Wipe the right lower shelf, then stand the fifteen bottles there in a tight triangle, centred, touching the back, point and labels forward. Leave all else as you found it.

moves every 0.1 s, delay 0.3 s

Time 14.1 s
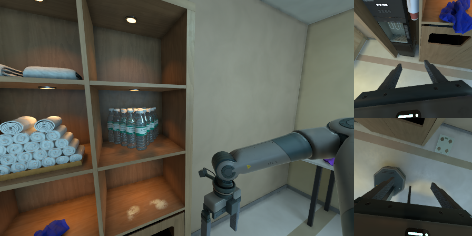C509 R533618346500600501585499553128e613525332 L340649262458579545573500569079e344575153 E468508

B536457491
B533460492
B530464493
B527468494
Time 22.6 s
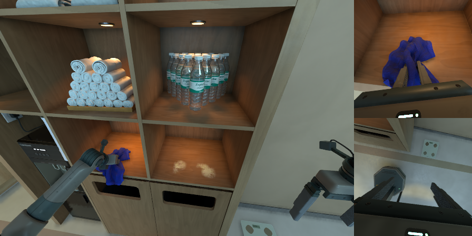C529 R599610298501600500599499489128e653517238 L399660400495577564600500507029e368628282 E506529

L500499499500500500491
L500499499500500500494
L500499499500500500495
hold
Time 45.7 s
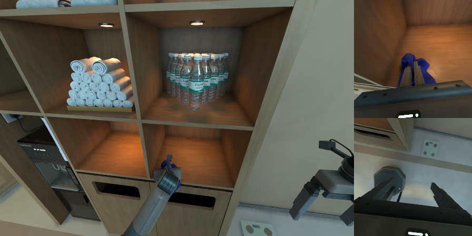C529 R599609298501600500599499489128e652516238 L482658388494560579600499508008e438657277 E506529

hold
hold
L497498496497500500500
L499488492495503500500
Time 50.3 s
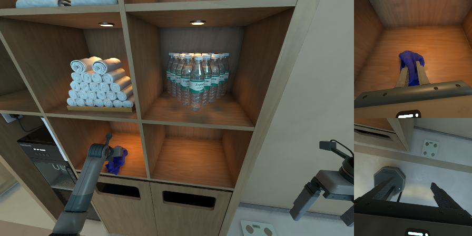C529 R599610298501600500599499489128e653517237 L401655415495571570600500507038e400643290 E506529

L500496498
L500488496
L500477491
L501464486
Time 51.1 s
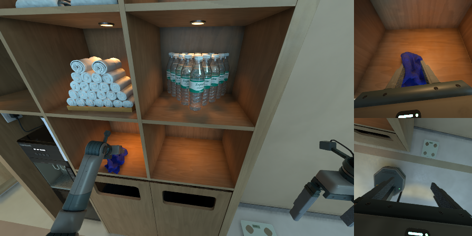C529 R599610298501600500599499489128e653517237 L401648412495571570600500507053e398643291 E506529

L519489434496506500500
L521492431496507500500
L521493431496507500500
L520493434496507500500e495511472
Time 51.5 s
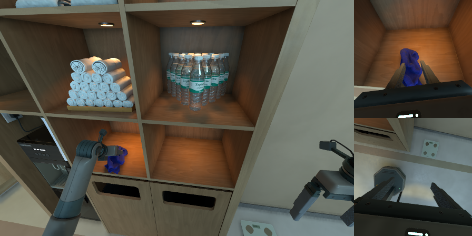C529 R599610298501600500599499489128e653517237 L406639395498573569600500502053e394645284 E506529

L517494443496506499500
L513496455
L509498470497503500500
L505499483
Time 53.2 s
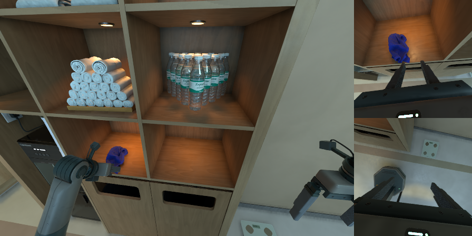C529 R599609298501600500599499489128e653517238 L415636367505577564600500492053e392649272 E506529

L572499492498513499500e503489527
L576500493498514499500e518495530
L578499493498514499500
L579499494499514500500
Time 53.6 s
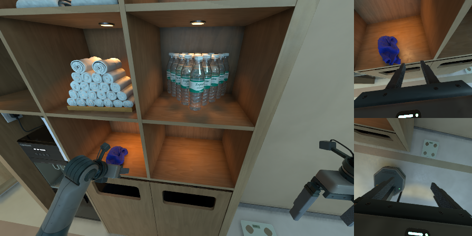C529 R599609298501600500599499489128e653517238 L429636364510577563599501484053e388646276 E506529

L578498494499514500500
L577497494500514500500
L577496494501514499500
L576493494503514498500
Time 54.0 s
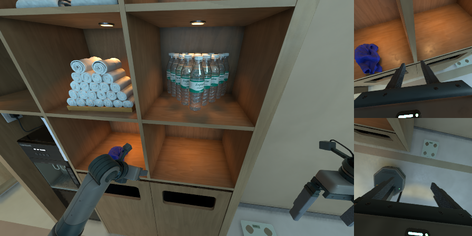C529 R599610298501600500599499489128e653517238 L454636362519578559595500470053e396645285 E506529

L573489494504514497500
L566485495506513496500
L559482495508512494500
L556477494511511492500
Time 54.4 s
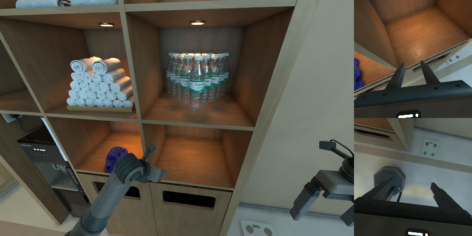C529 R599610298501600500599499489128e653517238 L478635361527578556590501456053e411646293 E506529

L556471494514512489500
L555465493517511487500
L551461493518511485500
L547457492519509484500
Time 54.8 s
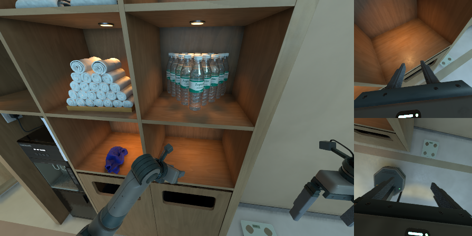C529 R599610298501600500599499489128e653517238 L501629359541570558582500443053e424646296 E506529

L543452492519508484500
L540445491519507483500
L538438489519506483500
L534431488518503483500
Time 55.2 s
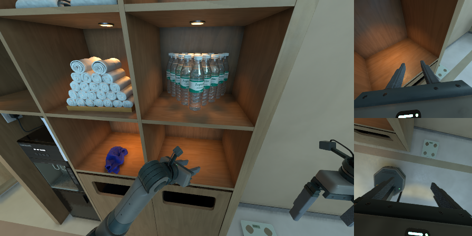C529 R599610298501600500599499489128e653517238 L518618357557551564575500434053e429649294 E506529

L529426487517501483500
L522423487515498485500
L517422486514497487500
L512421488512494489500
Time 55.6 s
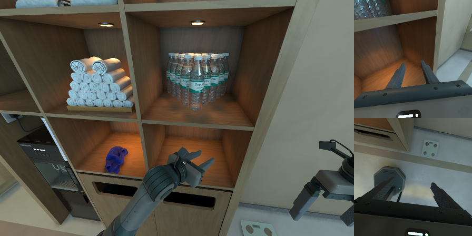C529 R599610298501600500599499489128e653516238 L530598354568526569571500430053e438649293 E506529

L507421490511492490500
L502421495509489492500
L497422500507487495500e555453537
L490424508504483497500e548438548
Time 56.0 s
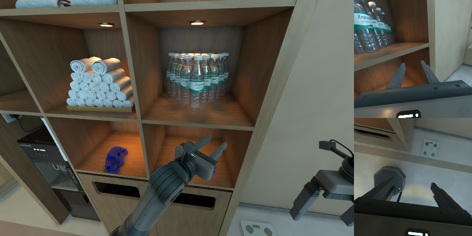C529 R599610298501600500599499489128e652516238 L535577351568508573573500432053e450646296 E506529

L485426515501480499500e544427552
L481432522499477500500e532419554
L478437527498475500500e526420547
L477444531498474500500e521428537
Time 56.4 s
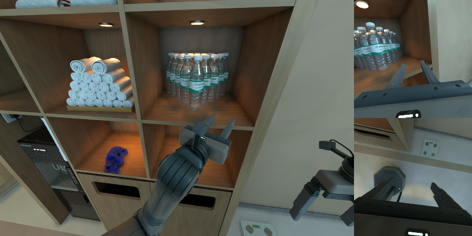C529 R599610298501600500599499489128e652516238 L535552351558497582582500442053e468633306 E506529

L477449534499474500500
L477454537499474500500
L478458539499474500500
L479463538499476500500
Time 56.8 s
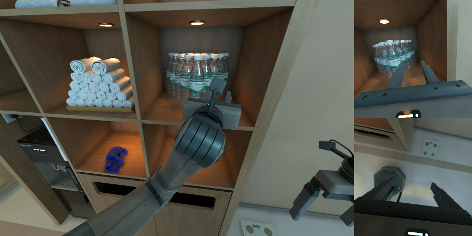C529 R599610298501600500599499489128e652516238 L530532359535499594594500465053e478608321 E506529

L481468535500478500500
L485475528500483500500
L489482521501487500500
L492488513501492500500e498486505
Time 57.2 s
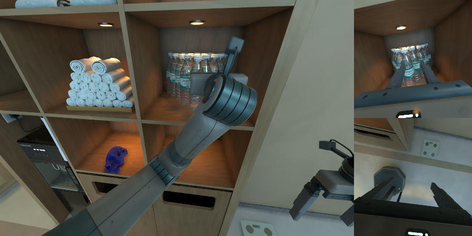C529 R598610298501600500599499489128e652516238 L523517373504501600600500496053e483588328 E506529

L494493508501495500500
L496495504500497500500
hold
hold
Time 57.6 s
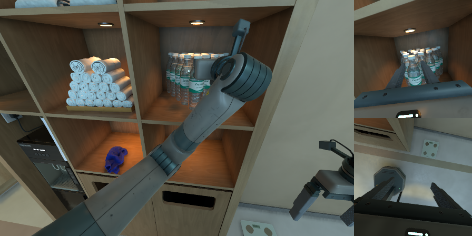C529 R598609298501600500599499489128e652516238 L520512380490500600600500510053e484582329 E506529

L499499498
hold
hold
hold
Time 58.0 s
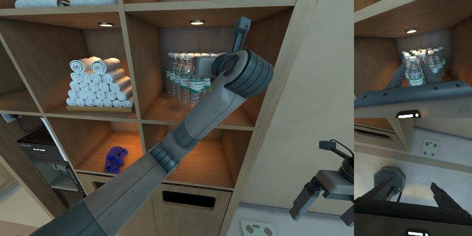C529 R598609298501600500599499489128e652516238 L519511381487501599599500513053e483581330 E506529

hold
L497499498
hold
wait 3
L498498507
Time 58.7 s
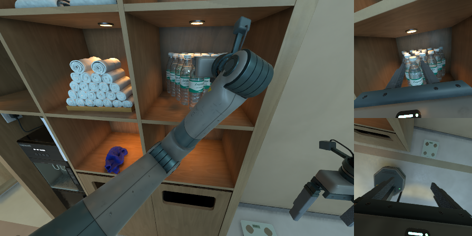C529 R598609298501600500599499489128e652516238 L519511381488500599599500512053e483581330 E506529

L497497517
L495496531500501500500
L494496541
L494497540
L494498533
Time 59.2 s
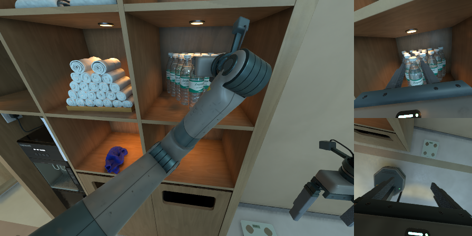C529 R598609298501600500599499489128e652516238 L519511383488500599599500512053e483581330 E506529

L496498522
L497498513
L498498506
hold
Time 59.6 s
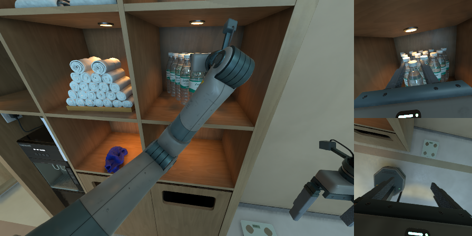C529 R598609298501600500599499489128e652516237 L518510397488501599599500512053e479580332 E506529

hold
L498499499501500500475
hold
hold
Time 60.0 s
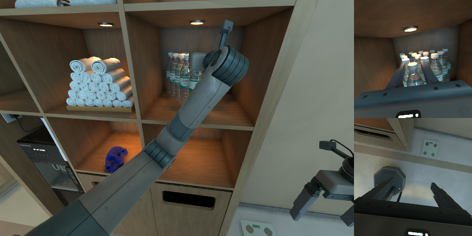C529 R598609298501600500599499489128e652516237 L517510399488501599599500512053e479580332 E506529

hold
hold
L499493497500500500495e499494502
L499488495500501500500
L500484486500504500500
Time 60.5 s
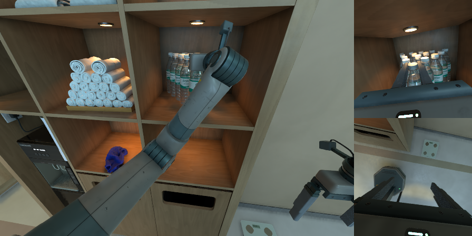C529 R598609298501600500599499489128e652516237 L517510399488500599599500512032e479581332 E506529

L502483476501507500500
L504486466501511500500
L505489461501512500500
L505493465501511500500
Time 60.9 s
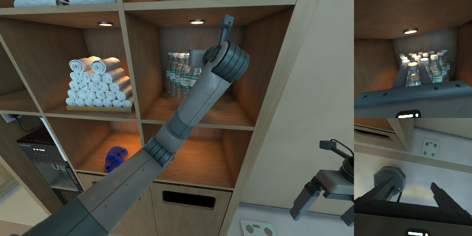C529 R598609298501600500599499489128e652516237 L518507397491501600600500509032e479578332 E506529

L504496472500509500500
L502497483
hold
hold
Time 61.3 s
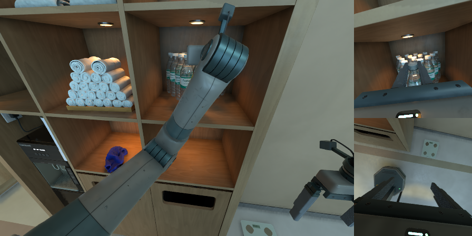C529 R598609298501600500599499489128e652516237 L520504386504500600600501496032e480579332 E506529

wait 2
L498497498501500499500
L498497497
L502497490501503499500
L506496480501506500500e500499500
L513495464501512500500e496493503
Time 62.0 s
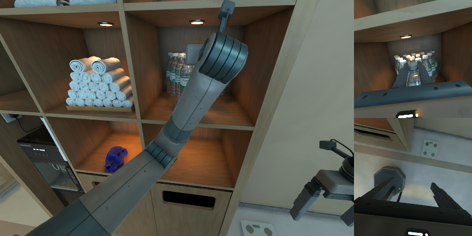C529 R598609298501600500599499489128e652516237 L520504384506501600600500494032e481579331 E506529

L519494449501516500500e496489504
L525494437501521500500e495482505
L528496431500523500500e491477508
L531505432500525501500e485482510
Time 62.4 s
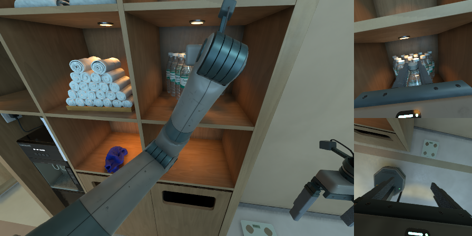C529 R598609298501600500599499489128e652516237 L522504379512500599599500488032e481579331 E506529

L532518438500525501500e484497508
L531537452500523501500e484526503
L529553467500521500500
L526565482500518500500
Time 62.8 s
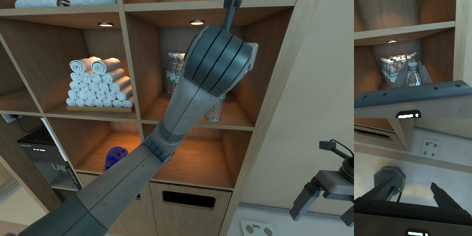C529 R598610298501600500599499489128e652516237 L531503359535500594594500465032e478573334 E506529

L522570492500515500500
L519572497500513500500
L517573499500511500500e461577478
L515573498500510500500e458573474
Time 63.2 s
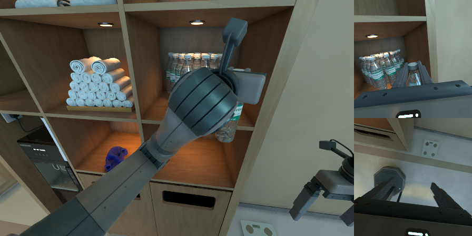C529 R598609298501600500599499489128e652516238 L541518347556500583583501444032e474584334 E506529

L512573498500508499500e457568471
L509574497500506500500e458564467
L506574498e459560464
L502574498500501500500e462556459
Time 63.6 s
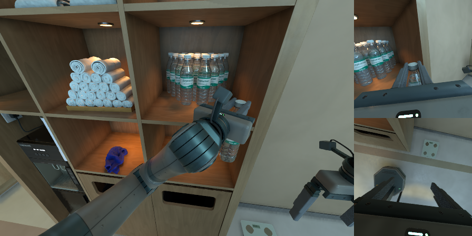C529 R598610298501600500599499489128e652516237 L547541347566500575575501434032e463609327 E506529

L499573500500499500500e464552457
L498571509500497500500e466545459
L498567521501495500500e469535464
L500556538501495500500
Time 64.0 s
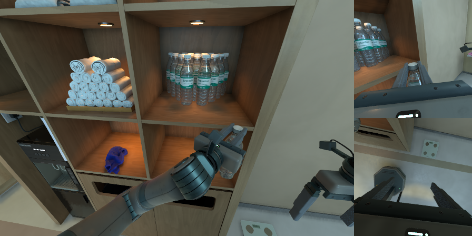C529 R599609298501600500599499489128e652516237 L550565347569500572572501431032e450629316 E506529

L502545552501495500500
L503531563501496500500
L504519569501496500500e498488514
L505510573501496499500e503482522
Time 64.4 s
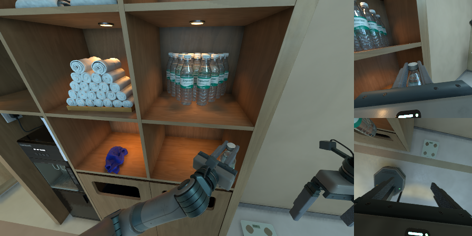C529 R599609298501600500599499489128e652516238 L550588353566500575575501434032e440641304 E506529

L505504574
L505502575501497499500
L505500575501497500500
L506500575501496500500
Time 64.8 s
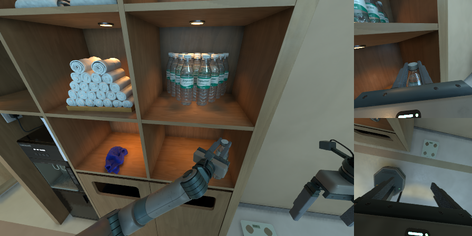C529 R599610298501600500599499489128e652516237 L552597374563499578578501437032e438640306 E506529

L506499575501496499500e525472524
L506500575501496499500
L506500575501496499500
L506500574
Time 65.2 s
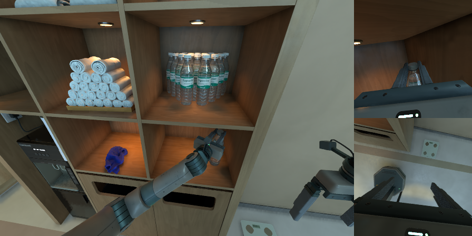C529 R599609298501600500599499489128e652516237 L555599398560499580580502440032e442633313 E506529

L507500572500497500500
L507500568
L506500562500498500500
L505500552
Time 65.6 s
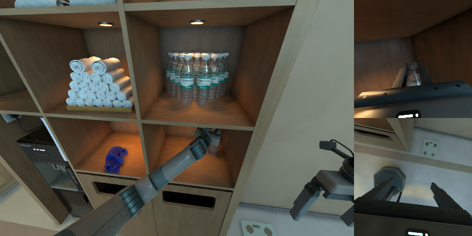C529 R599610298501600500599499489128e652516237 L557601422557498582582502443032e451624319 E506529

L504499542
L503499530500499499500
L503499520
L503501508
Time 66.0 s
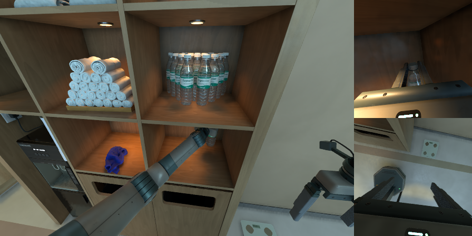C529 R598610297501600500599499489128e652516237 L559603445556498583583502444032e467609325 E506529

L502501501
hold
hold
hold
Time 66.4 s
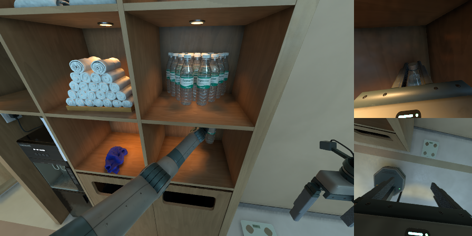C529 R598609297501600500599499489128e652516237 L561605452555498583583502445032e475603325 E506529

hold
hold
L498500497
hold
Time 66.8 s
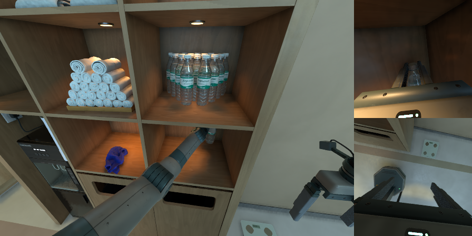C529 R599609298501600500599499489128e652516237 L561605452555497583583502445032e477603325 E506529

hold
hold
L498497498500500500500
hold
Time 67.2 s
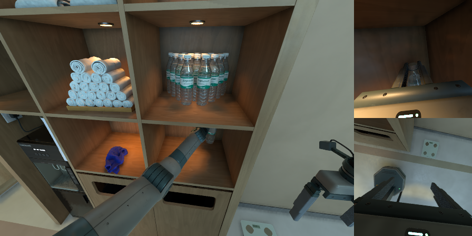C529 R599610298501600500599499489128e652516237 L561605452555497583583503445032e477603324 E506529

hold
hold
hold
hold
L498497497
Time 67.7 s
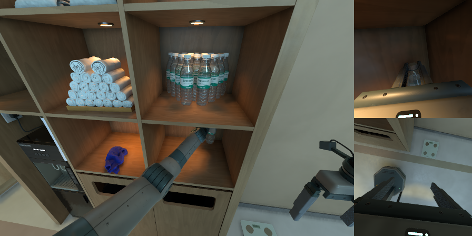C529 R599609298501600500599499489128e652516237 L561605452555497583583503445032e476603324 E506529

hold
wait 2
L498497498
hold
L498498498500500500514
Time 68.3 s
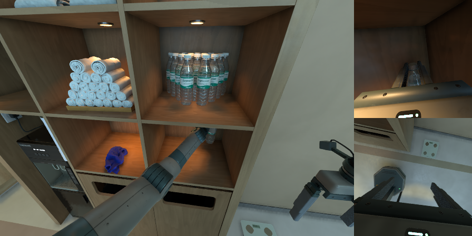C529 R598609298501600500599499489128e652516237 L561605452555497583583503445032e476604324 E506529

hold
hold
hold
L496498497
L492498493499500499500
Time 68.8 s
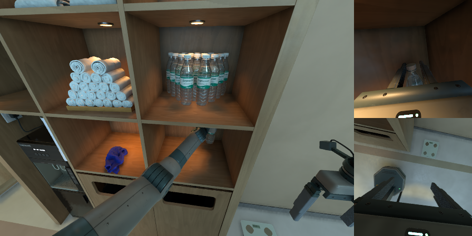C529 R598609298501600500599499489128e652516237 L561605452555497583583503445046e477603324 E506529

L487499485498500499507
L482499473497500499500
L480499462497501500500
L481499450
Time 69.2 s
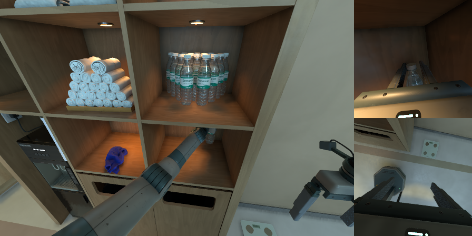C529 R598610298501600500599499489128e652516237 L560605451555497584584502445046e475604325 E506529

L484497438498502500500e446533491
L488496430
L490494425499503500500
L490493424
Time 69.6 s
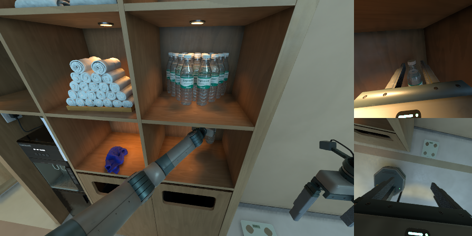C529 R599609298501600500599499489128e653516237 L554604437555500584584501445053e454617324 E506529

L490492424e470530478
L490492425501502499500e475528477
L490492425501502499500
L490491425501502499500
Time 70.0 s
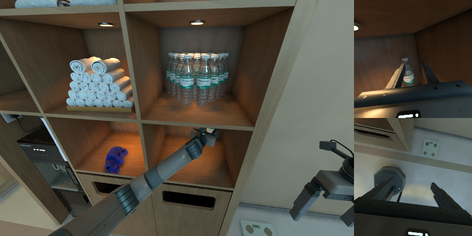C529 R599610298501600500599499489128e652517237 L551603417557501582582500443053e444625320 E506529

L490491425
L490491425501502500500e489523475
L490490426e492521476
L490486427501502500500e495518478
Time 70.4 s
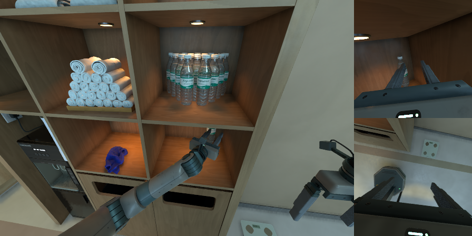C529 R599610298501600500599499489128e652517237 L548601393558501581581500442053e436634312 E506529

L490480429e501515481
L491469434500502499500e508508489
L493457443500502499500e517499502
L495445455500502499500e526487516
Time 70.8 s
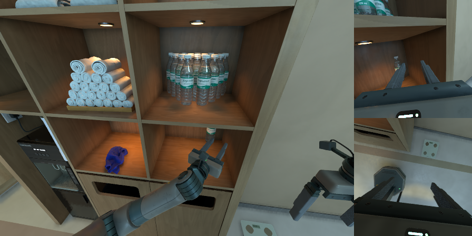C529 R599610298501600500599499489128e652516238 L545598367560501580580500440053e433642303 E506529

L497435470501502500500
L498427483501502500500
L497425493e537455543
L494424498e535449544
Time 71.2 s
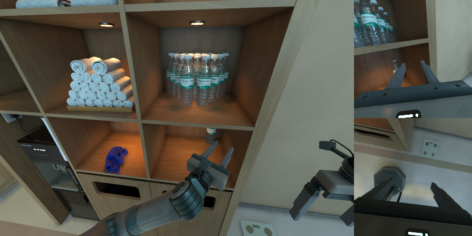C529 R599610298501600500599499489128e653516238 L543586352562501579579499438053e437642303 E506529

L490424501e532444543
L485425503500498500500e529442540
L479427506500497500500e524440537
L472430510500495500500e518440533
